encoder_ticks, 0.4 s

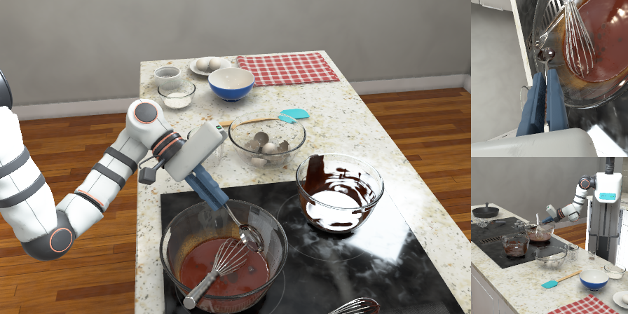R joints -4 16 114 -45 -108 -42, 313 -426 152, -3 -85 -52, -48 47 -74, 8. Torso joints 907. Camera -153 -799 719, 64 46 -61, 59 -81 1
1999,2235,3351,1537,824,1570,8,907

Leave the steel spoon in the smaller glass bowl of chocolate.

1994,2245,3359,1560,818,1614,0,907
